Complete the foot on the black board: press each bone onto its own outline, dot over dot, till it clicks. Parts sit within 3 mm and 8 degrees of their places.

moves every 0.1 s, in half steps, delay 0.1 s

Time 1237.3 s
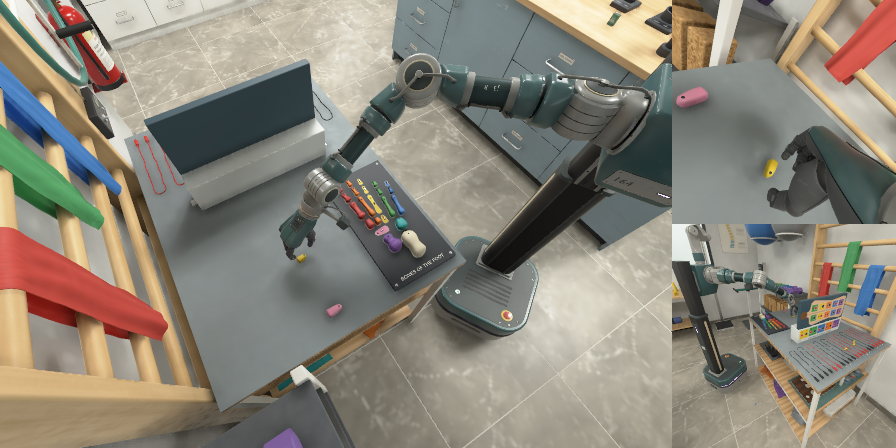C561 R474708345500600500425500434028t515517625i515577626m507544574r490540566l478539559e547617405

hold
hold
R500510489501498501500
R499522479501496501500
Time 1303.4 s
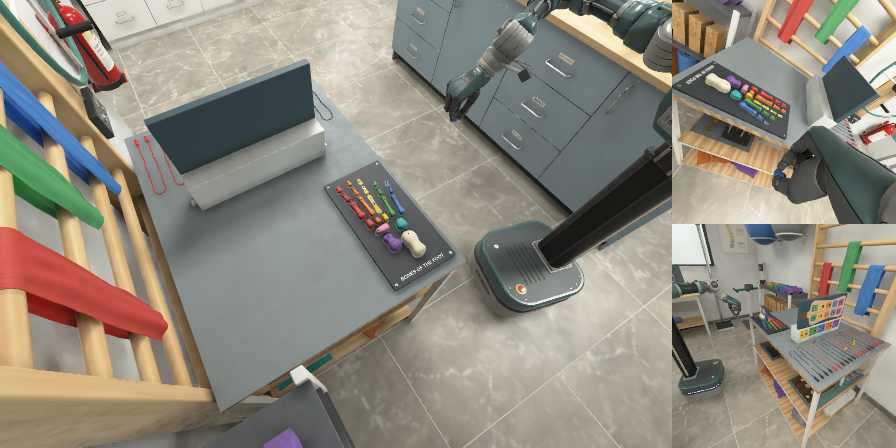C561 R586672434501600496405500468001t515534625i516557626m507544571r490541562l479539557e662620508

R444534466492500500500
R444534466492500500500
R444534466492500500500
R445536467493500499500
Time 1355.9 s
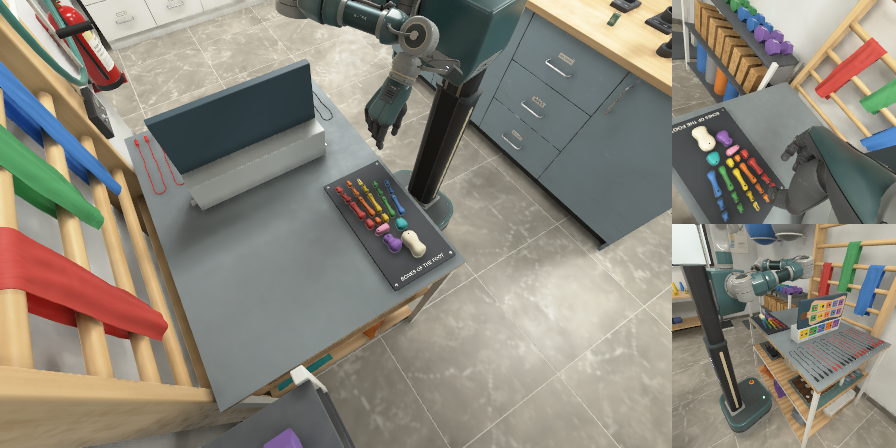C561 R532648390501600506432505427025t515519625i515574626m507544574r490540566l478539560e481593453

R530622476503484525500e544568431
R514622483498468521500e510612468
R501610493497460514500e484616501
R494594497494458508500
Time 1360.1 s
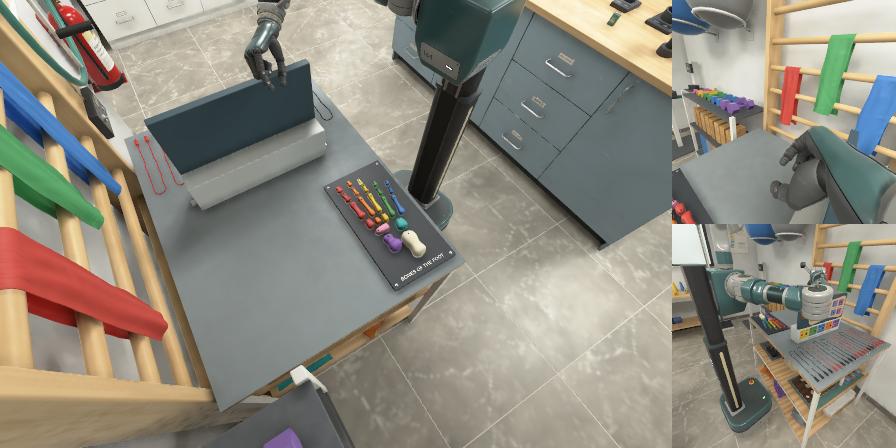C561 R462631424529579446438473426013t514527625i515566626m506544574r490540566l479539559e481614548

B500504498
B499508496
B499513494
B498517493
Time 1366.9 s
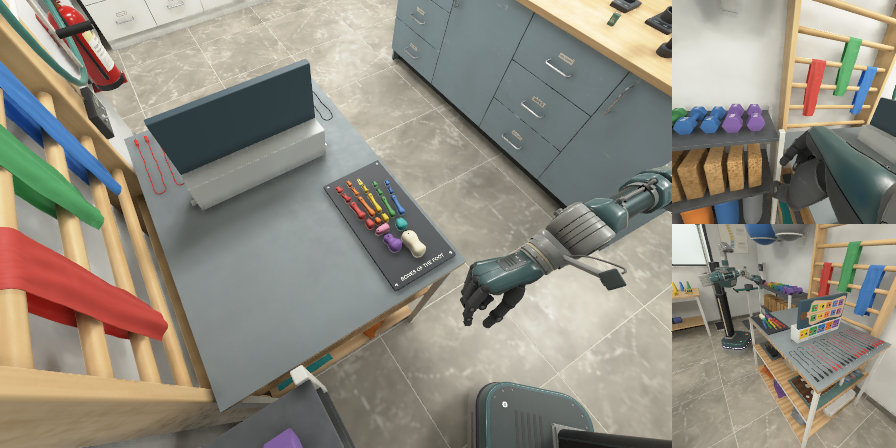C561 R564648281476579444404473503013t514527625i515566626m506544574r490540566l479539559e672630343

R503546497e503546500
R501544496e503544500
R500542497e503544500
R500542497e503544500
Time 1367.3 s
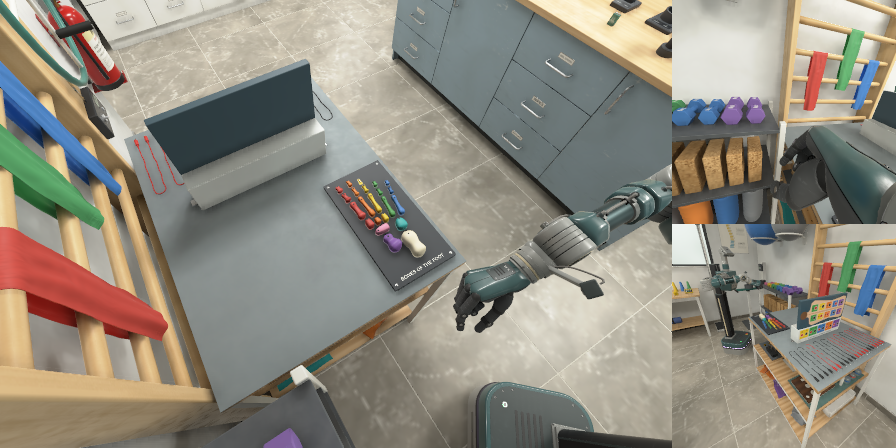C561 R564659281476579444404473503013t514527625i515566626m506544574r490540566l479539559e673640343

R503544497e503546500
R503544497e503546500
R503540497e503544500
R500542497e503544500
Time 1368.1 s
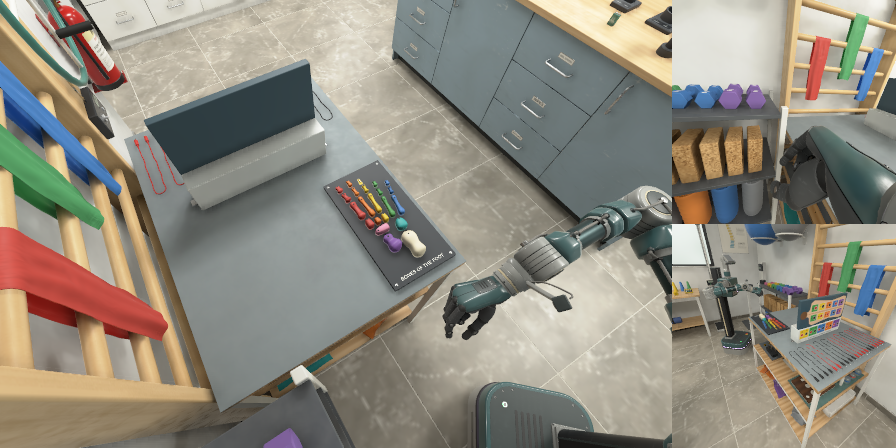C561 R564678280476579444404473503013t514527625i515566626m506544574r490540566l479539559e673659343

R501546499e503546500
R500546497e503546500
R501542496e500546500
R501544496e503546500
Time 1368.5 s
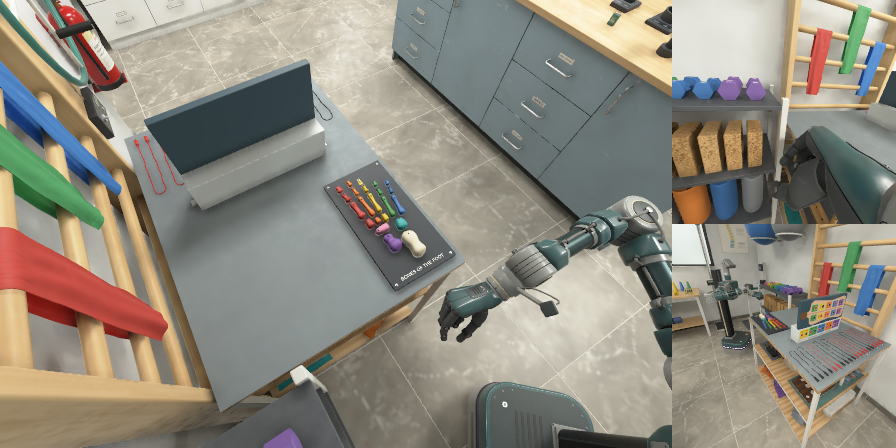C561 R564688281476579444404473503013t514527625i515566626m506544574r490540566l479539559e673669343

R503546497e503546500
R501544499e503546500
R501540499e500546500
R500542497e500546500
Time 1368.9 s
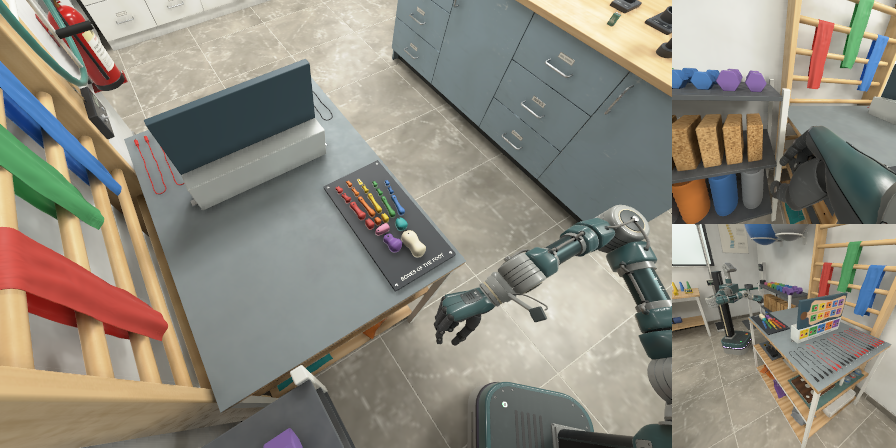C561 R564699281476579444404473503013t514527625i515566626m506544574r490540566l479539559e673681343

R501546496e501546501
R501544496e503544500
R501540499e503542500
R501538499e503542500
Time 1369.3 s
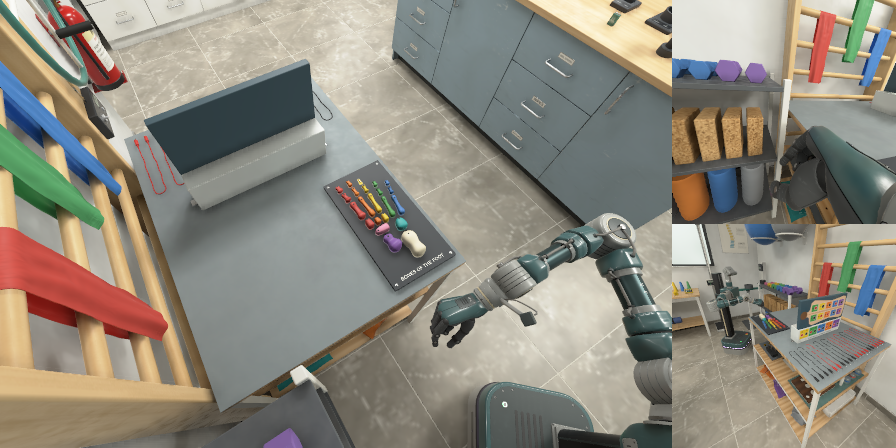C561 R564709280476579444404473503013t514527625i515566626m506544574r490540566l479539559e673691343

R501540499e503544500
R501544496e503546500
R500544497e503546500
R500540497e500544500
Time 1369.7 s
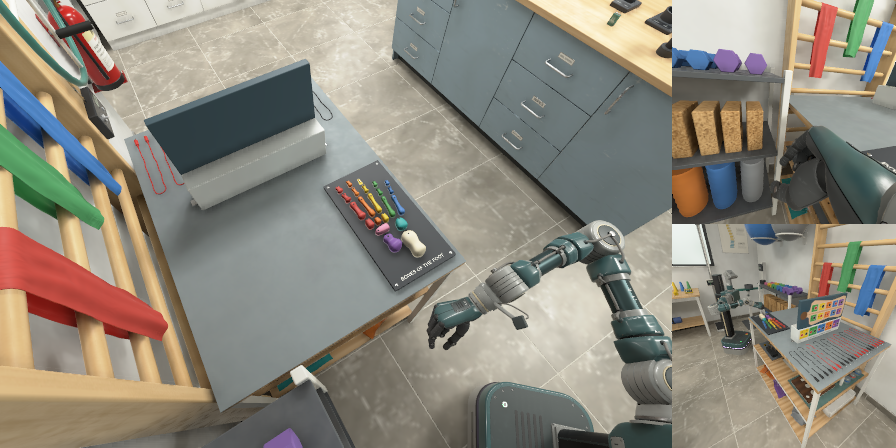C561 R564718280476579444404473503013t514527625i515566626m506544574r490540566l479539559e673701343

R501534499e500542500
R503526497e500536500
R503520497e503526500
R500512497e503514500
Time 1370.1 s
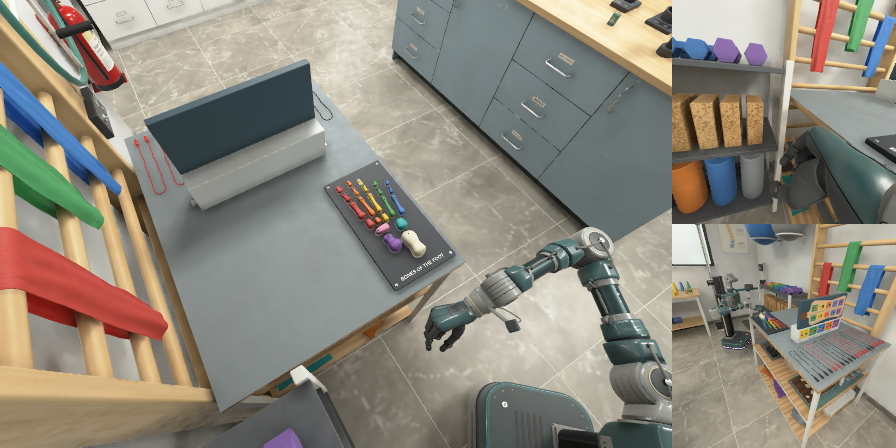C561 R564725280476579444404473503013t514527625i515566626m506544574r490540566l479539559e672708343

R500506497e501506501
hold
hold
hold
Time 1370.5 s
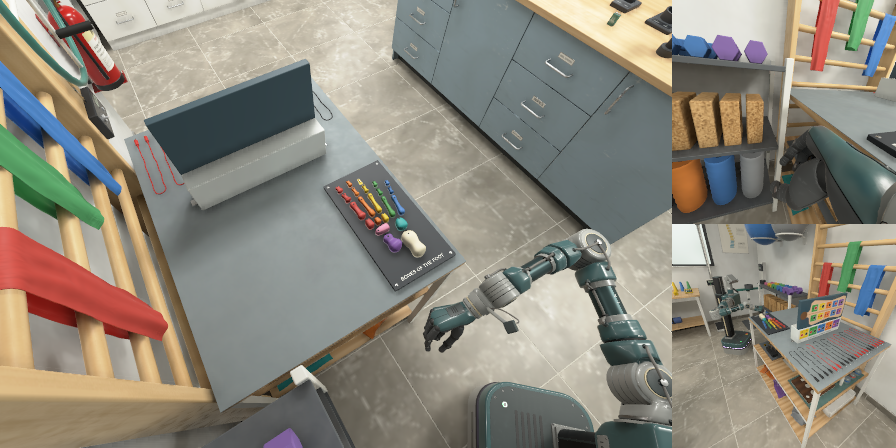C561 R564726280476579444404473503013t514527625i515566626m506544574r490540566l479539559e672709343

R501502499
R501506499e503506500
R501512499e503514500
R501520499e503524500
R501528499e503532500
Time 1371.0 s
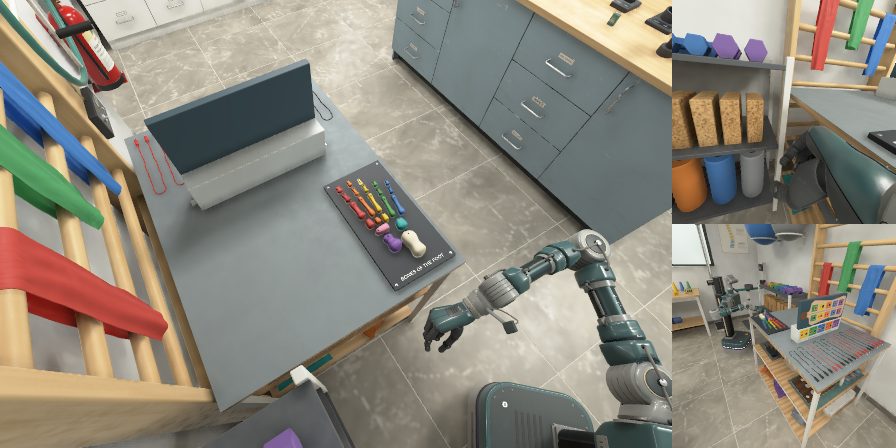C561 R564728280476579444404473503013t514527625i515566626m506544574r490540566l479539559e672710343

R500536497e501540501
R500544497e503544500
R503550497e503546500
R503552497e503546500
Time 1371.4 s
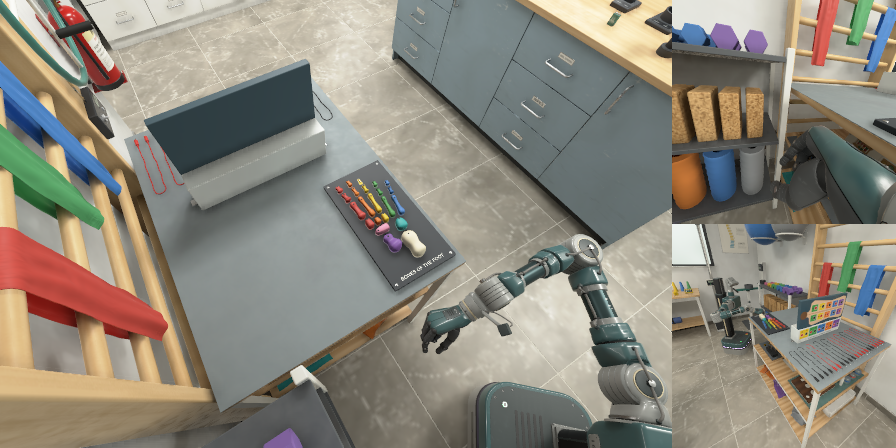C561 R564736280476579444404473503013t514527625i515566626m506544574r490540566l479539559e672718343

R501550499e503544500
R500542497e500542500
R500538497e500542500
R501540499e500542500
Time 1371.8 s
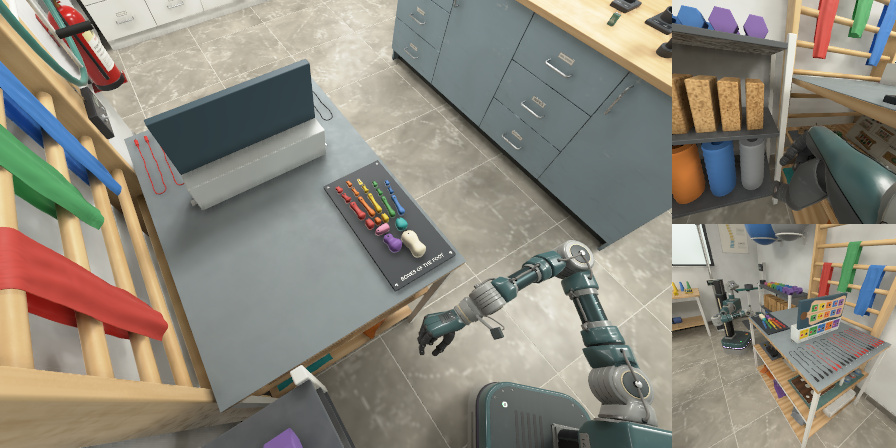C561 R564747280476579444404473503013t514527625i515566626m506544574r490540566l479539559e673728343

R501542499e503542500
R501540499e503540500
R501536499e501538501
R501532499e500536500
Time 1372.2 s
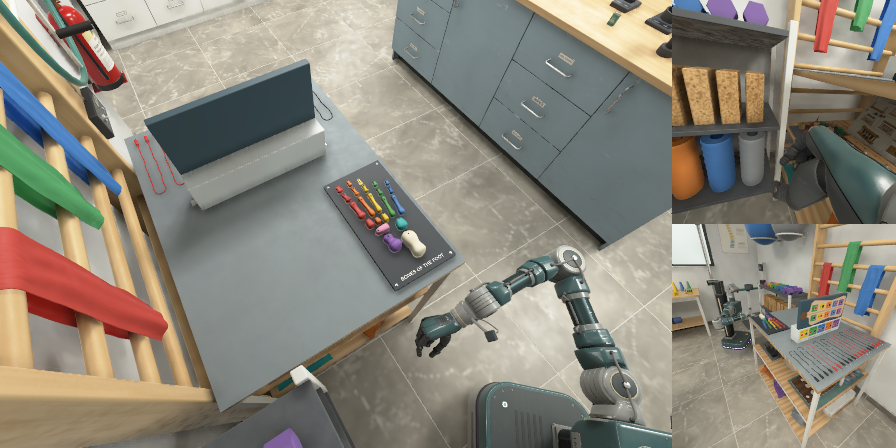C561 R564756280476579444404473503013t514527625i515566626m506544574r490540566l479539559e673737343

R500534497e500536500
R500538497e500536500
R501536499e503536500
R501534499e503536500
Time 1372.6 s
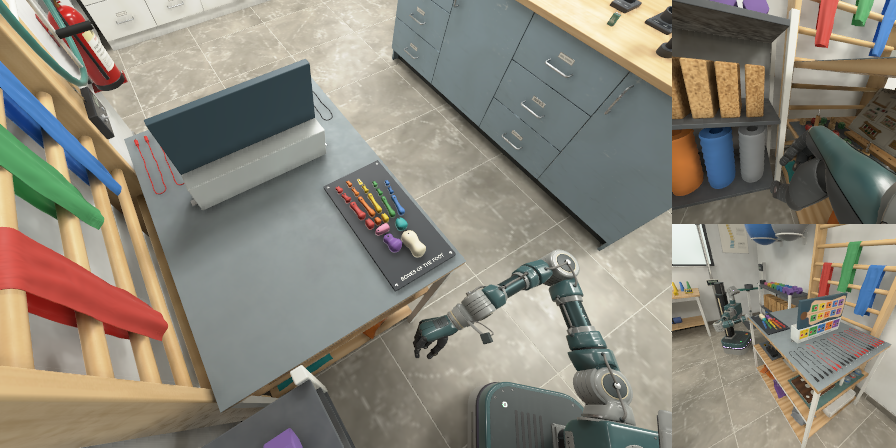C561 R564763280476579444404473503013t514527625i515566626m506544574r490540566l479539559e673744343

R503532497e500536500
R500534497e500536500
R501536499e503536500
R501534499e503536500
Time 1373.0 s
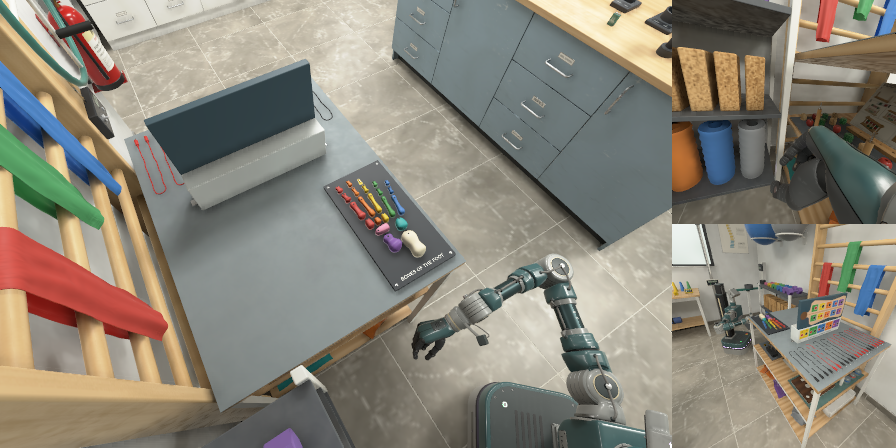C561 R564772280476579444404473503013t514527625i515566626m506544574r490540566l479539559e673754343

R501532499e500536500
R500532497e500536500
R500538497e500536500
R501536499e503536500
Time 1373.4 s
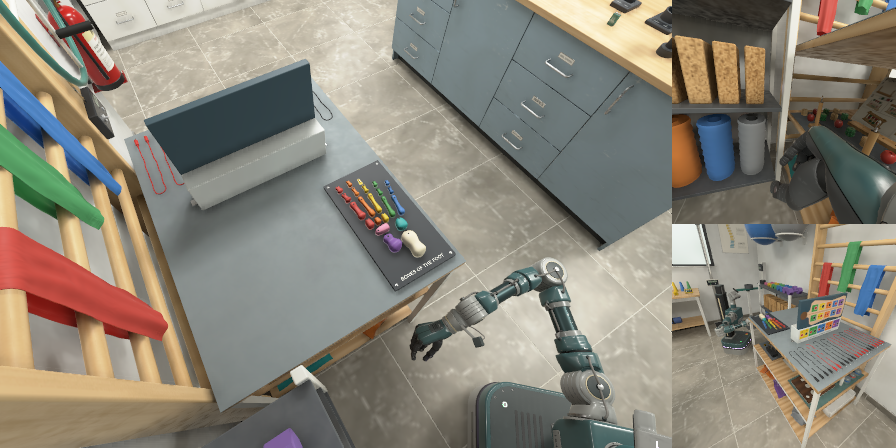C561 R564778280476579444404473503013t514527625i515566626m506544574r490540566l479539559e673760343

R501534499e503536500
R501532499e503536500
R501534499e500536500
R501536499e500536500
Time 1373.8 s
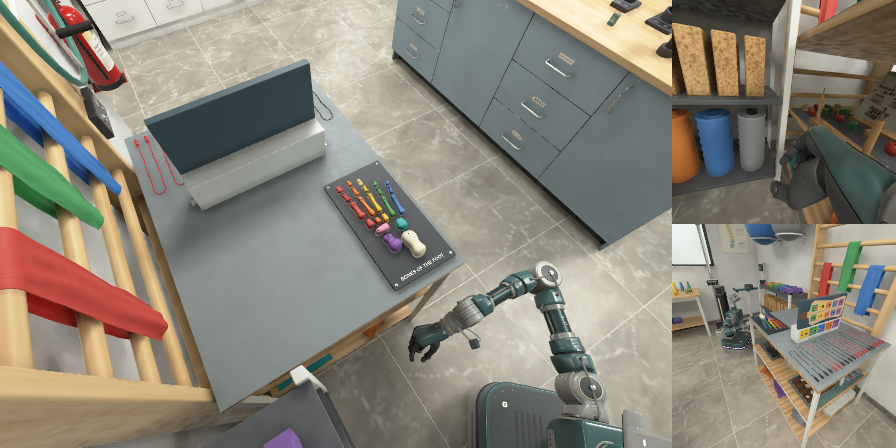C561 R564787280476579444404473503013t514527625i515566626m506544574r490540566l479539559e673770343

R500534497e500534500
R500530497e500532500
R501530499e500532500
R501530499e503532500
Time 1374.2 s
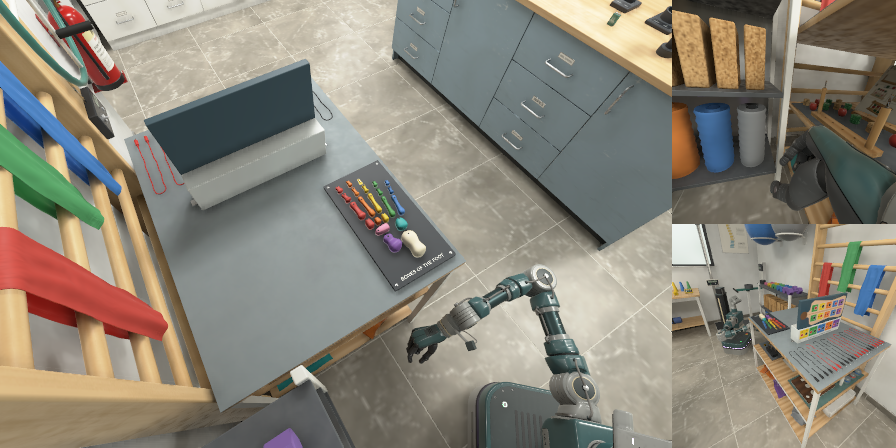C561 R564794280476579444404473503013t514527625i515566626m506544574r490540566l479539559e673775343

R501528499e500532500
R501522499e500532500
R500514500e500526500
hold
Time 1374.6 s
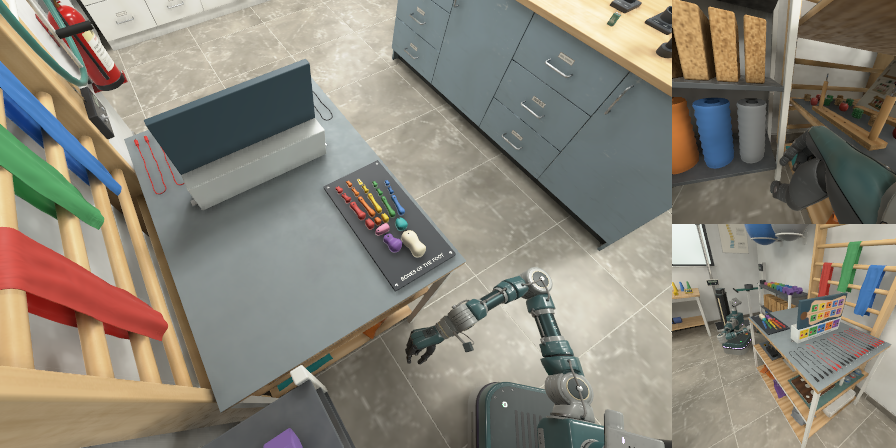C561 R564800280476579444404473503013t514527625i515566626m506544574r490540566l479539559e673782343

R500500497
hold
hold
hold
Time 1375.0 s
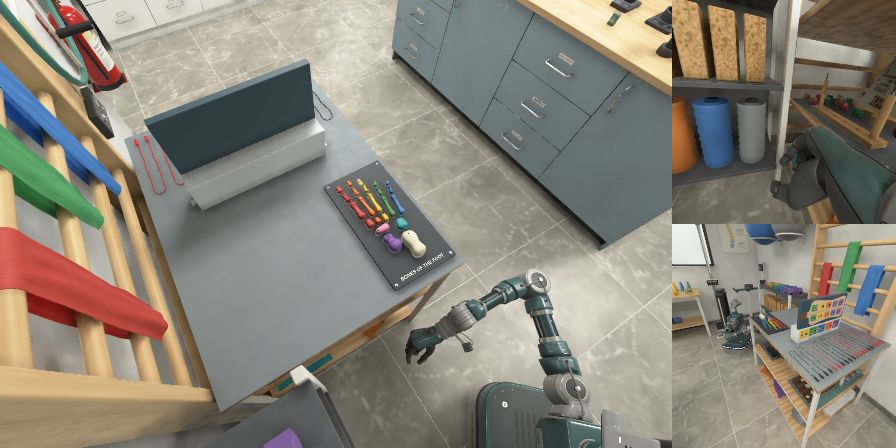C561 R564801280476579444404473503013t514527625i515566626m506544574r490540566l479539559e672783343

R501514504508498500500
R500528511516496502500
R500534514518496502500
R498534516521496502500
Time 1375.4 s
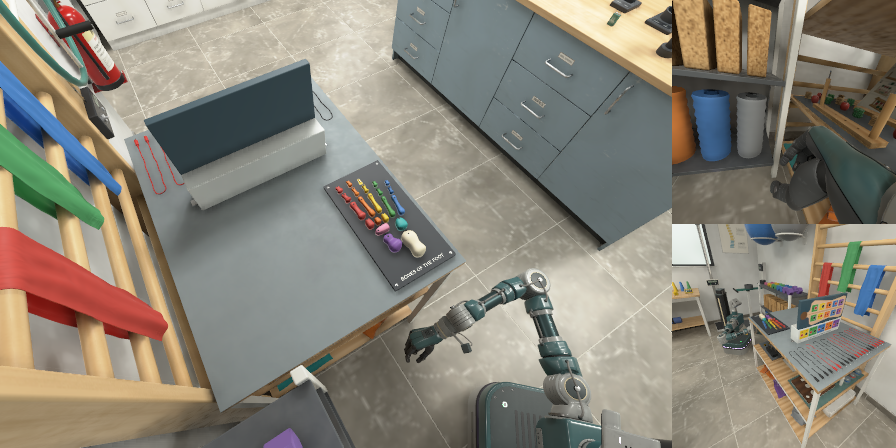C561 R564805282477583449404472499013t514527625i515566626m506544574r490540566l479539559e672784343

R498536516523494500500
R498538516524494502500
R500540517525494503500
R498542518527494502500
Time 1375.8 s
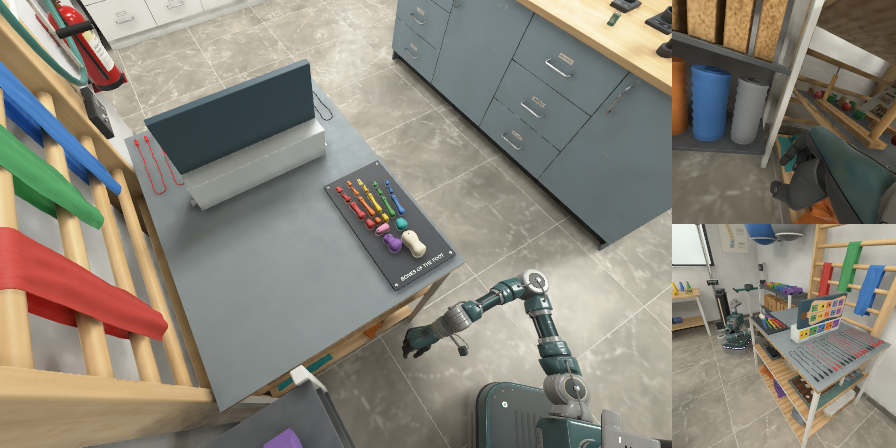C561 R564813286477590463404472490013t514527625i515566626m506544574r490540566l479539559e672784343

R497542520527494502500
R497544517527494502500
R497544517530494502500
R496544518533492502500
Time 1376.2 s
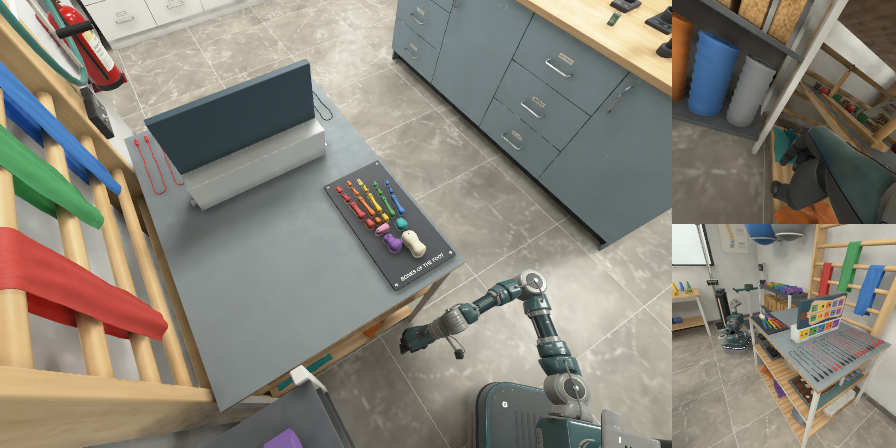C561 R563824292477596484406474479013t514527625i515566626m506544574r490540566l479539559e670786342

R496544518533492502500
R496544518531492503500
R496544516533492502500
R496546516534492503500e486500500
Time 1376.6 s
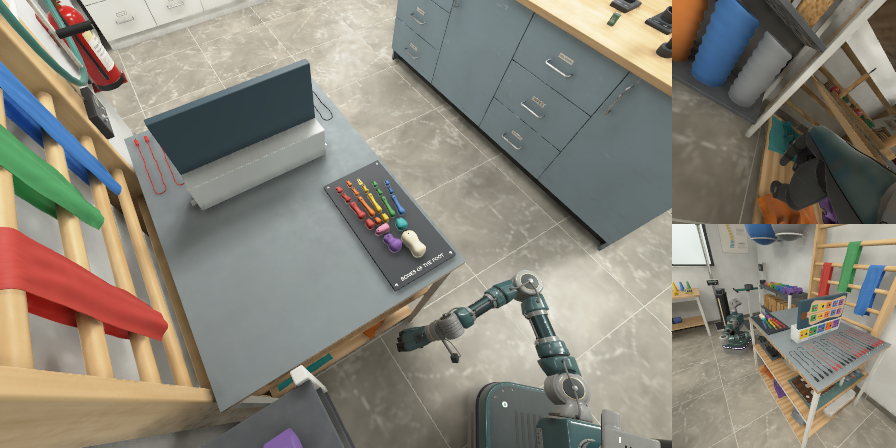C561 R562833296476597502408478469013t514527625i515566626m506544574r490540566l479539559e669787342

R496546516534492503500e483504497
R494544514534492503500e484510498
R494548511535492502500
R494548511535494502500
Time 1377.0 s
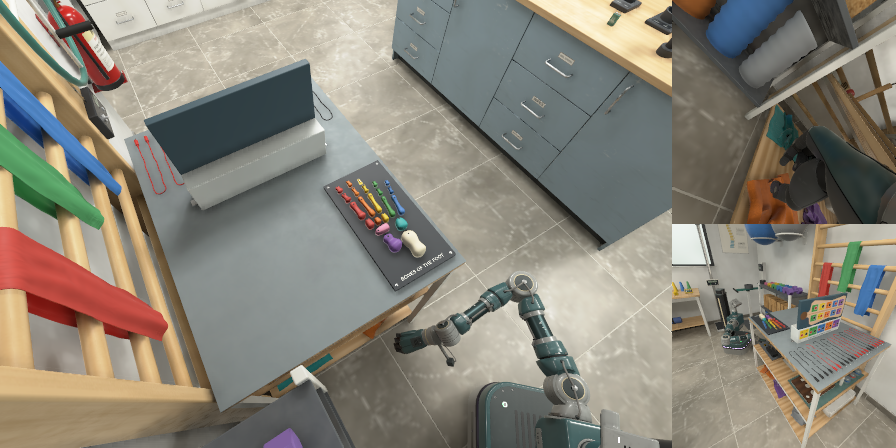C561 R560843301473593525410486458013t514527625i515566626m506544574r490540566l479539559e665788342

R494548508535492502500
R494548508535492502500
R493548504534492503500
R493548504534492503500
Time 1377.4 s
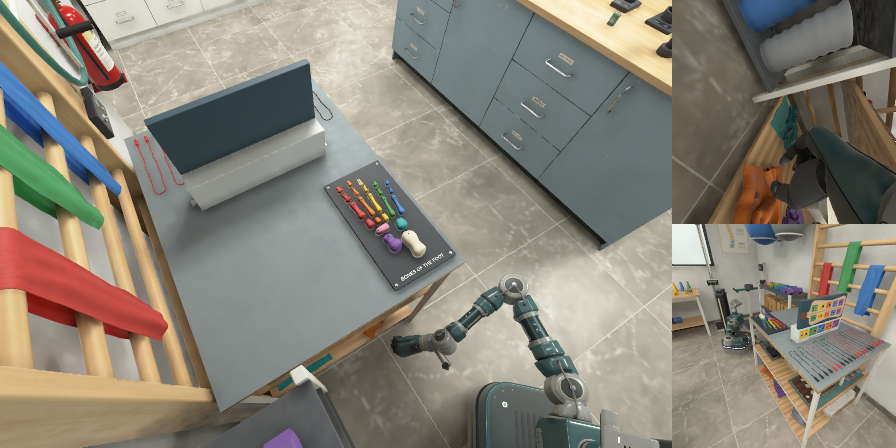C561 R559853304470583547413496451013t514527625i515566626m506544574r490540566l479539559e660792341

R493548501535492502500
R493548499535492502500
R494550497534492503500
R496546496531492503500e469524486
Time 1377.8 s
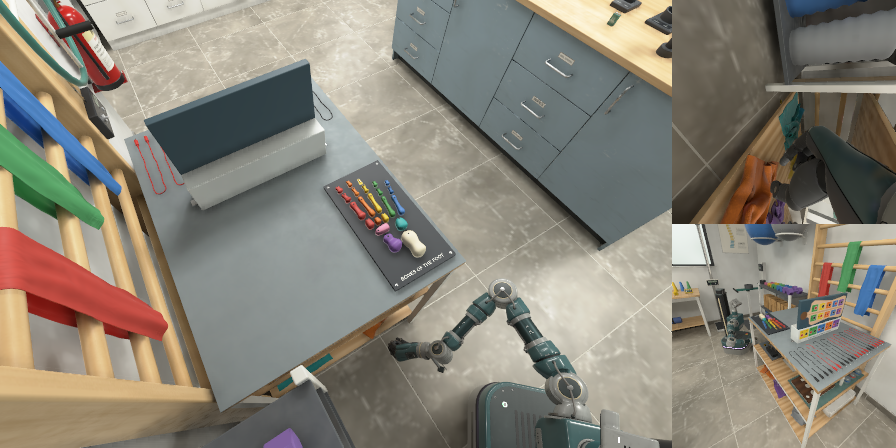C561 R557863305465568564416508446013t514527625i515566626m506544574r490540566l479539559e653798338

R497528497520494500500
R499508499
R501500499501500501500
hold
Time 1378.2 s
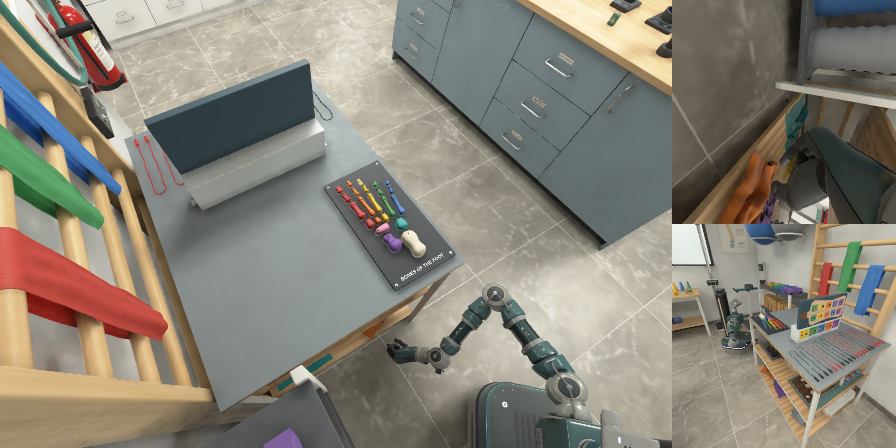C561 R556868304462560571418514444013t514527625i515566626m506544574r490540566l479539559e649801336

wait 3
R499498501
R497498503
hold
R500498500
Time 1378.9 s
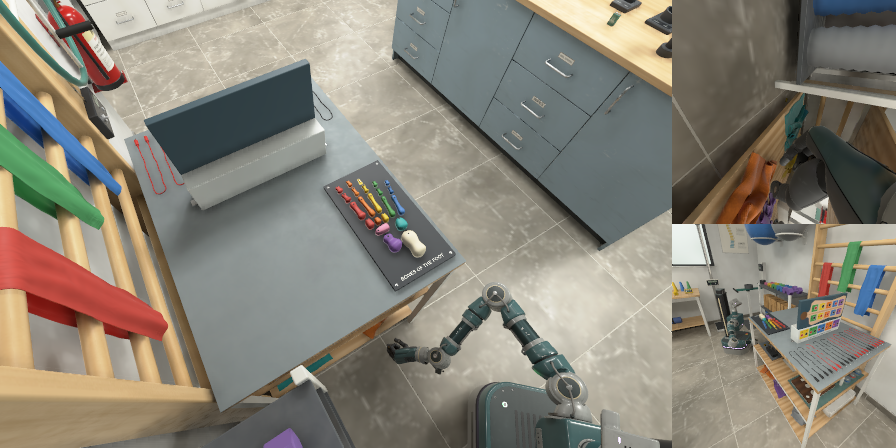C561 R556868305462560571418514445013t514527625i515566626m506544574r490540566l479539559e649801336

hold
hold
R486500491503500503500
R472500486504500504500
R463502480504500507500
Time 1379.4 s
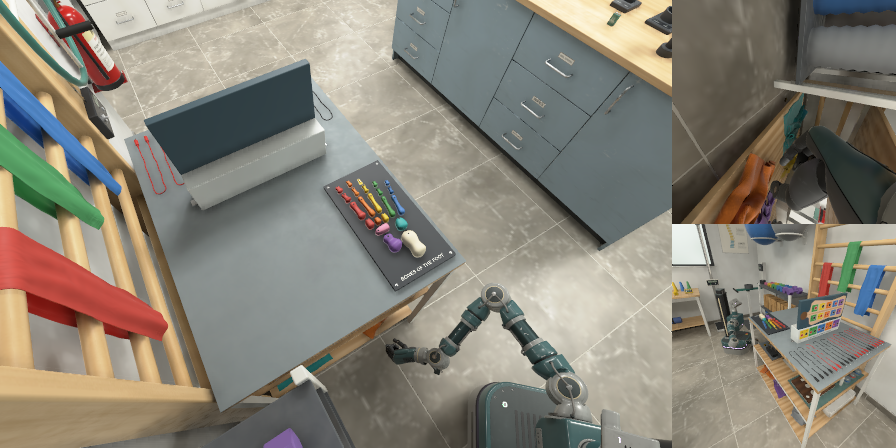C561 R553868303461558572418513445013t514527625i515566626m506544574r490540566l479539559e646802335

R459502479507500510500
R455504474507500510500
R451504473507498510500
R448506470508498511500
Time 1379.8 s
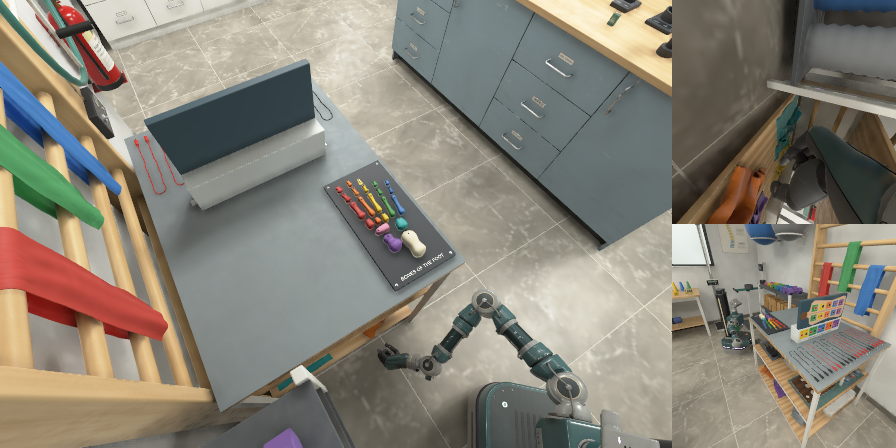C561 R544869299458553574417510445013t514527625i515566626m506544574r490540566l479539559e640806331

R446510469510500513500
R445512467510500513500e449522460
R445514467508498511500
R444518466510498513500
